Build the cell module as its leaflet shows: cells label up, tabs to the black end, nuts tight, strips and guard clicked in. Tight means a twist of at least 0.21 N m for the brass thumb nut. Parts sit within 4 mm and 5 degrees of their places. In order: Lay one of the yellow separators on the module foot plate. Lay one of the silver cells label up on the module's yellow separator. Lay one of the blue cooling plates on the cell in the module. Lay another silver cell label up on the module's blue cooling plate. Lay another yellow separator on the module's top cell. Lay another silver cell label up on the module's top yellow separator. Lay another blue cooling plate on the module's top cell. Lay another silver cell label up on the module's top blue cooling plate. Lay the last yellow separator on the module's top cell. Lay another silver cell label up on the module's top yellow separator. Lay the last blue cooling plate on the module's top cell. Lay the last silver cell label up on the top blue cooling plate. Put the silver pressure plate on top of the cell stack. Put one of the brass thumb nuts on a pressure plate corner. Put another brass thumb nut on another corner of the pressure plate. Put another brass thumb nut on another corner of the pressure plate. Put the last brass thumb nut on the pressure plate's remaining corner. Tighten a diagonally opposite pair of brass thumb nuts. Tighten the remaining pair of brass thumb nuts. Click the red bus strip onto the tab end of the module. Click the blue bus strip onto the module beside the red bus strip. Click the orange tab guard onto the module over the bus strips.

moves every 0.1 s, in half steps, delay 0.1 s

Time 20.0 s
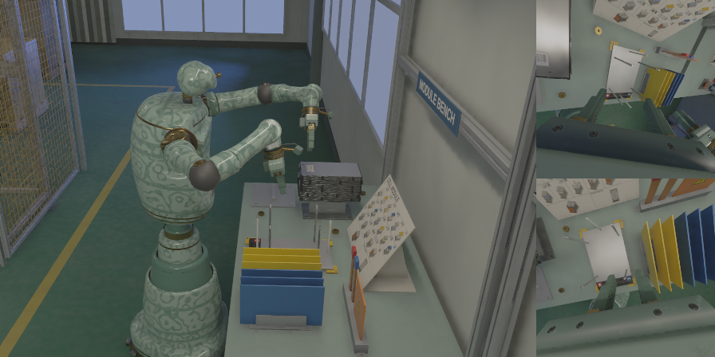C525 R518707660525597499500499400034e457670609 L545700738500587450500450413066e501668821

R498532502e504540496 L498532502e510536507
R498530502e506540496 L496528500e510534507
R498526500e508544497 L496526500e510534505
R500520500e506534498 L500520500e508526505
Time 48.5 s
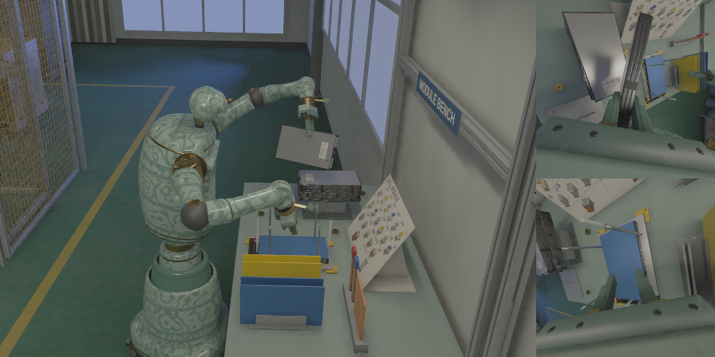C525 R528738656527587541500542409034e448697603 L549701784511587453453463420020e488678852

R462454403458498501500 Le500492498
R463462397454500503500
R466468402458500503500
R468472414464500502500
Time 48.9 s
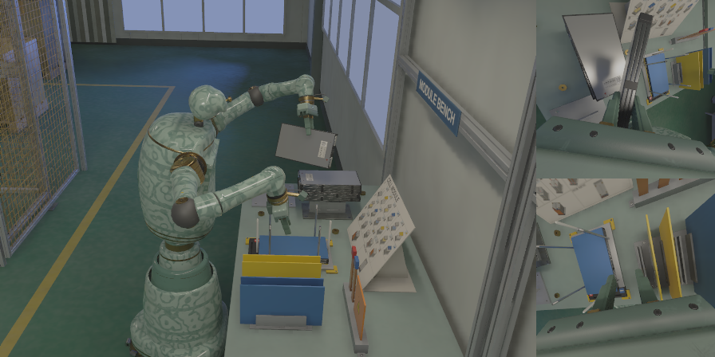C525 R521729635527596512500512401034e441696602 L549700784512587452453463420020e488678852

R476478438472500502500
R488490473 L496490500
R496498494
hold
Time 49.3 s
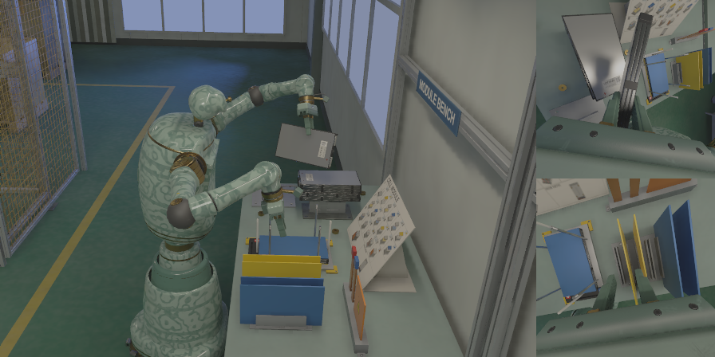C525 R518727627526597500500500400034e439697602 L549700784512587452453463420020e488677852

hold
hold
B500499499
B501494492
B504485480
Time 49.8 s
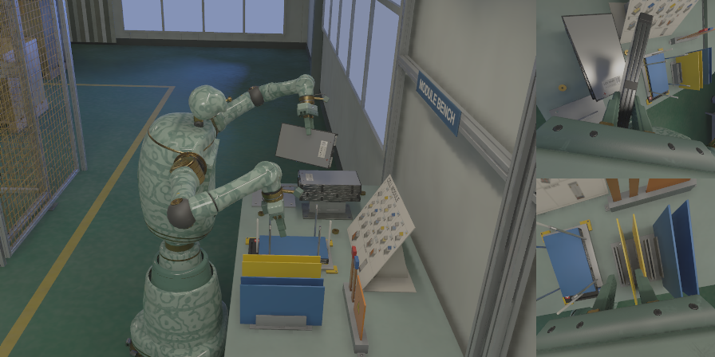C525 R517727627526597500500500400034e438697601 L549700783511587452452462421020e489677850

B506474465
L499494490 B507464452
B508456442
B509450434
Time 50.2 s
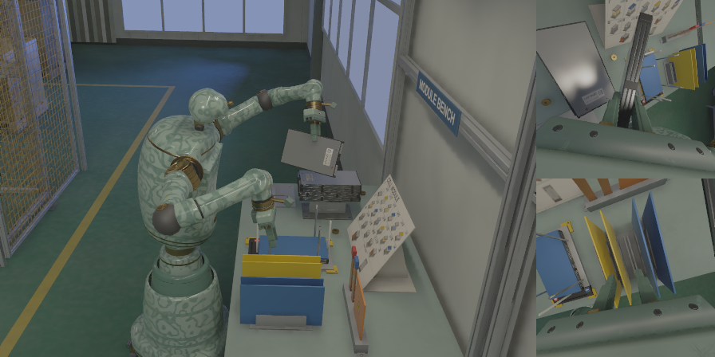C525 R505727601526597497488500401034e421697583 L555700753506587451443462427020e506678823

B510447429
B510446429
B509448432
B509452436
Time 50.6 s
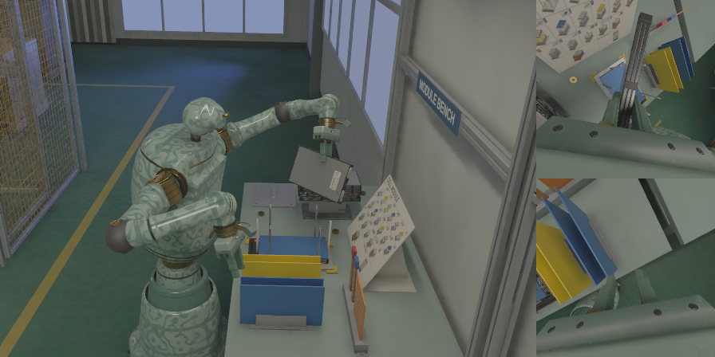C525 R477727560524597492467500406034e390697561 L558700698495587451429463441020e525678777

B508458444
B507467456
B505477470
B503488484
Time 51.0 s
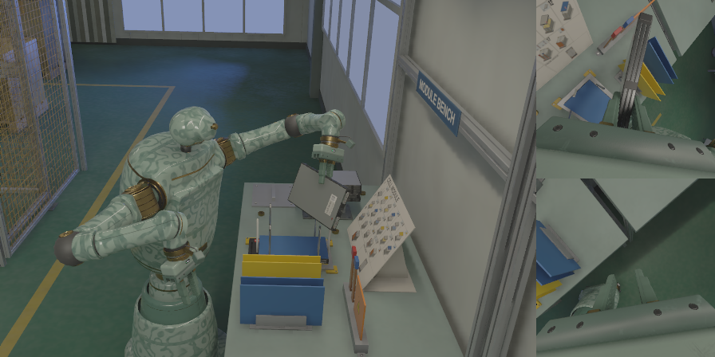C525 R450727535523597488453501412034e368697550 L551700658488587453420463452020e531678746

hold
hold
hold
hold
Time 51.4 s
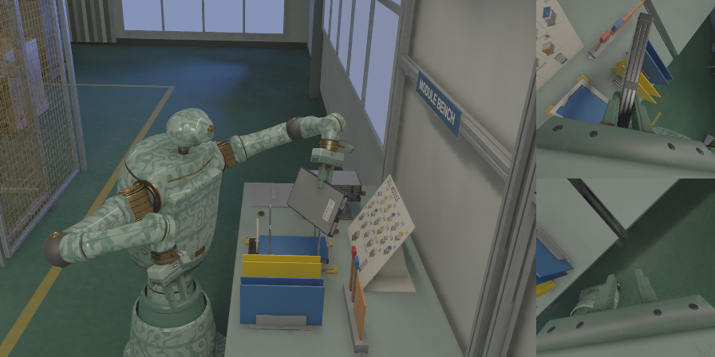C525 R448727534523597487451500413034e367697550 L551700655487587453420462454020e531678744

hold
hold
L495492508
L480494529500502496500
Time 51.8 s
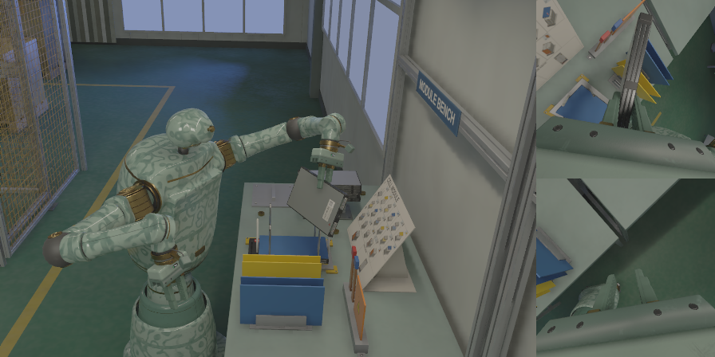C525 R447727533523597487451500413034e367697550 L551700655487587453420463454020e531678744

L465498552503502492500
L451498575507502490500
L442500586507506488500
L438502590507508488500
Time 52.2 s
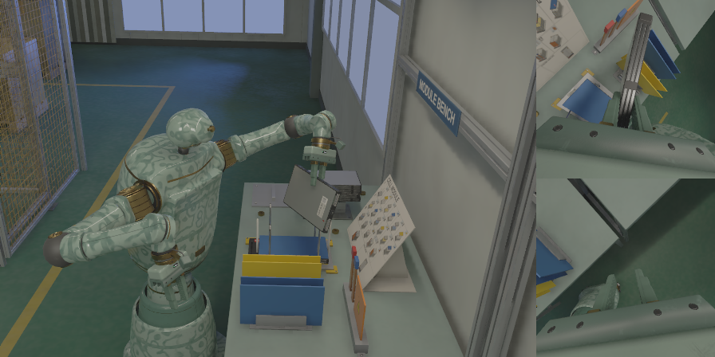C525 R447727533523597487451500413034e367697550 L543702667493590456416471454020e527679759

L438502588507514488500
L441500578505532488500
L448500563503552490500
L462498536502564496500
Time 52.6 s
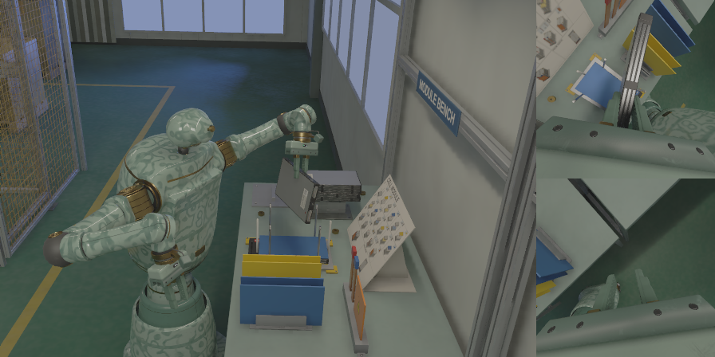C525 R447727533523597487451500413034e367697550 L530703685495592461406482470020e519683772

L477494511502566500500
L488494495502568504500e514484475
L493496490502568506500
L495498488505568508500
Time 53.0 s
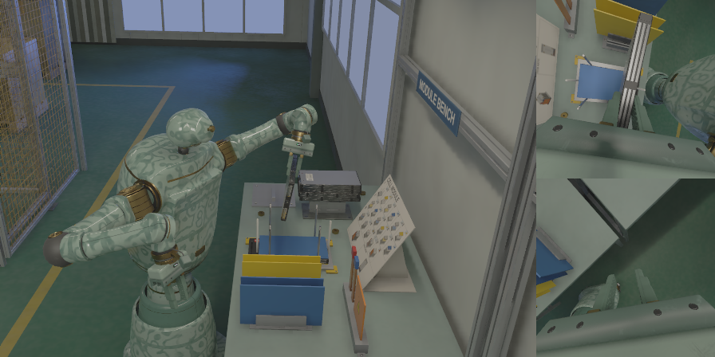C525 R447727533523597487451500413034e367697550 L525704687476593471404482522020e522680767

L495502488509566509500
L497504486513564511500
L497504484515564513500
L497504484519564513500
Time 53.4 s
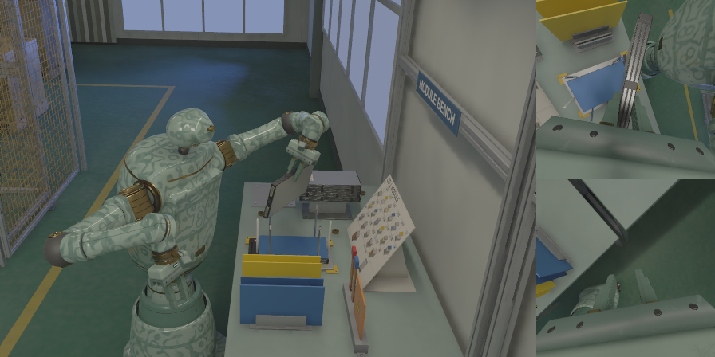C525 R447727533523597487451500413034e367697550 L525706685459591496430471565020e528674752

L499506484521562513500
L501506484523562514500
L503508484523562514500
L505518484523558512500
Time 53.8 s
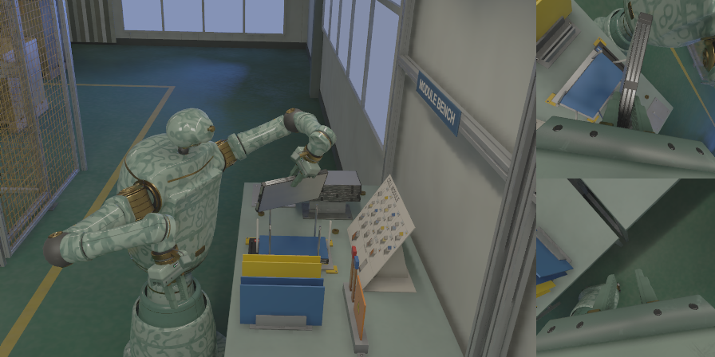C525 R447727533523597487451500413034e367697550 L525709682457584532473454584020e527663731

L505534486519550509500
L503556490514528505500
L500574498508508501500
L498574502
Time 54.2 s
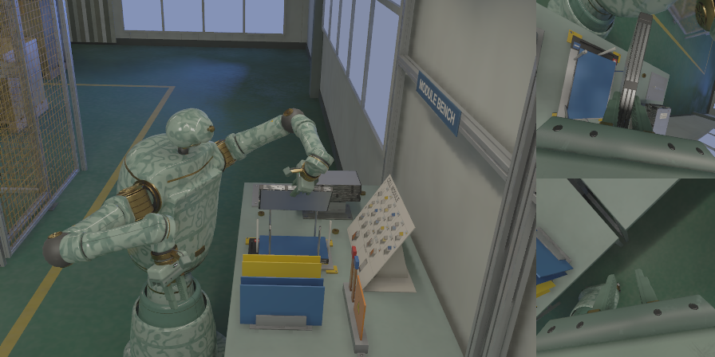C525 R447727533523597487451500413034e367697550 L526720679465578552501445583020e529666720

L498560502504500500500
L496530502
L496504500
L498494500
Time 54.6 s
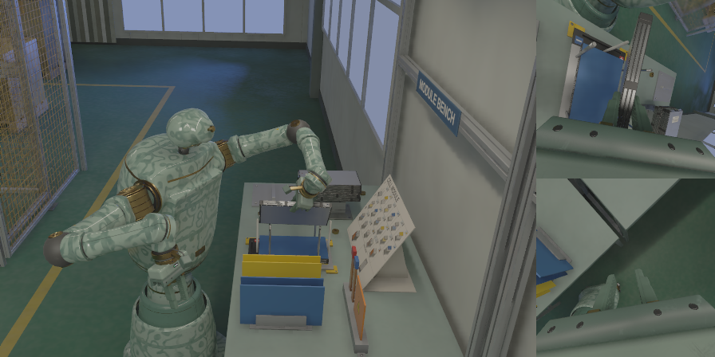C525 R447727533523597487451500413034e367697550 L526732679465578552501445583020e532673720

hold
L498496502506500498500
L498514506508500497500
L499532512510502497500
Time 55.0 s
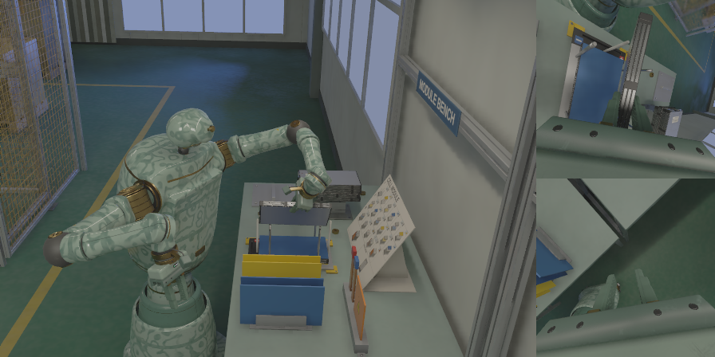C525 R447727533523597487451500413034e367697550 L526732679466577554501443582020e532673719

L501544518
L501548520
L499544518
L497536514504500498500
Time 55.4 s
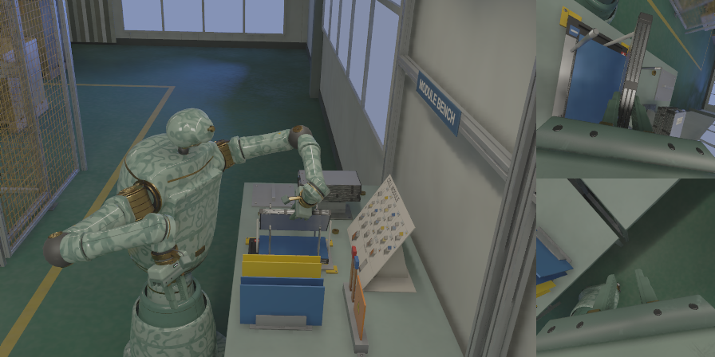C525 R447727533523597487451500413034e367697550 L527744683467576555501441581020e534681721

L497526512
L499518508
L500506504
hold
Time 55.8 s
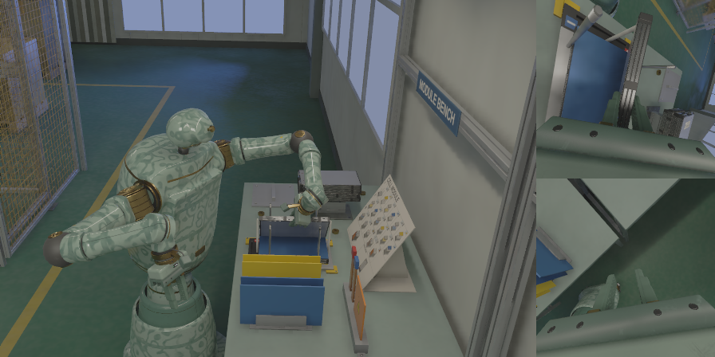C525 R447727533523597487451500413034e367697550 L527751685467576556501441581020e535684723

hold
hold
hold
L498498502500500500540
L498498502500500500540
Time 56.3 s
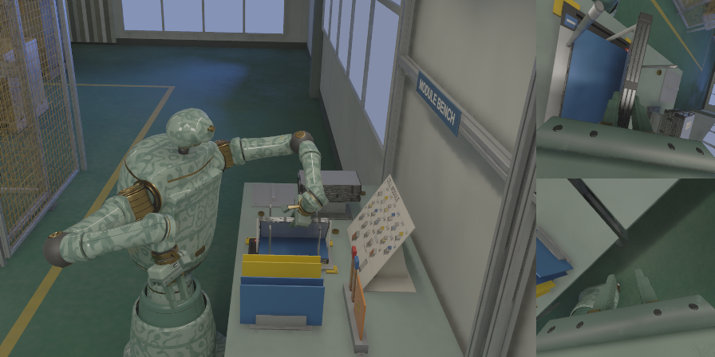C525 R447727533523597487451500413034e367697550 L526751685467577555501442581042e535684723

L498500502502500500524
hold
L498510498
L499530488496500500500
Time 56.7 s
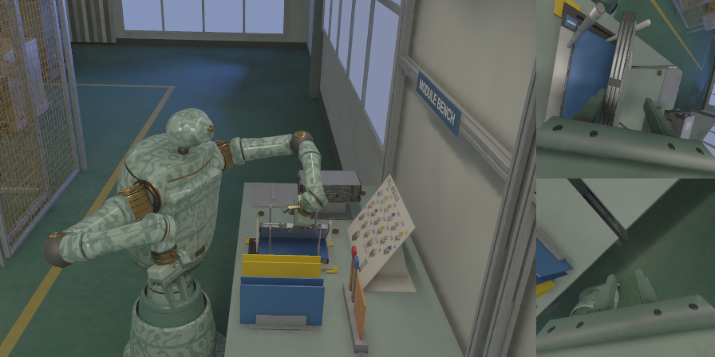C525 R447727533523597487451500413034e367697550 L526752685467576556501441581066e535685722

L499546482494500500500
L499552480494500500500
L499554484494500500500
L499556486492500499500
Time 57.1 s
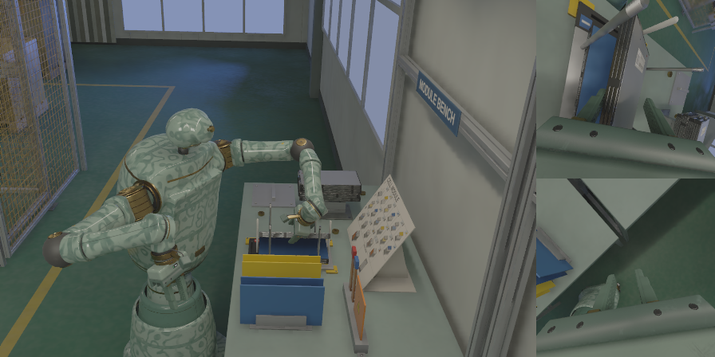C525 R447727533523597487451500413034e367697550 L526762680467579552501445583066e536692718

L499550486
L499536482496500500500
L498522476496500500500
L497512478
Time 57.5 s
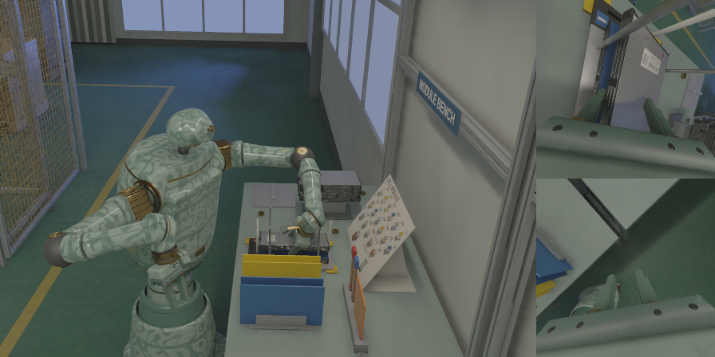C525 R447727533523597487451500413034e367697550 L526771675467580550501448585066e536698714

L499498484
L499480484
L499460484
L499440488e498470500
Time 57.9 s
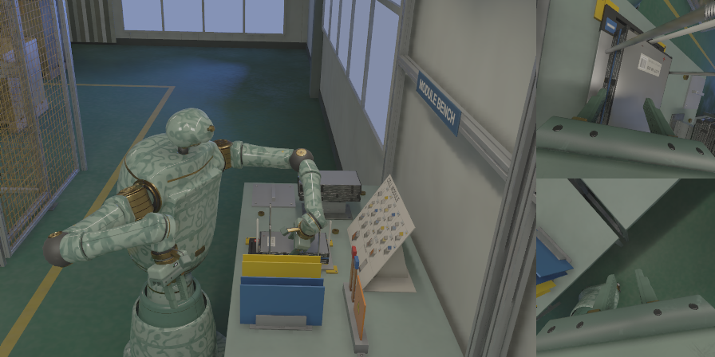C525 R447727533523597487451500413034e367697550 L526767671467581549501448585066e535696711

L499420490
L499406492
L497398492498492498500
L497398492494478496500
